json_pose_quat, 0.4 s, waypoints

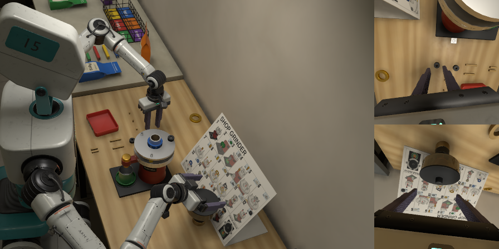R 603 -155 174, 78 34 -53, -40 92 1, 128. L 469 276 87, 0 0 -100, -93 -38 0, 40. Base. Camera 171 -1042 1434, 23 68 -70, 97 -21 12
{"right": {"position": [0.603, -0.155, 0.174], "rotation": [0.475, -0.174, 0.856, 0.102], "gripper": 0.128}, "left": {"position": [0.469, 0.276, 0.087], "rotation": [0.000, 0.830, -0.558, 0.001], "gripper": 0.040}, "base": [0.000, 0.000, 0.000]}

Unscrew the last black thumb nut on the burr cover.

{"left": {"position": [0.473, 0.250, 0.180], "rotation": [0.001, 0.512, -0.859, -0.001]}}
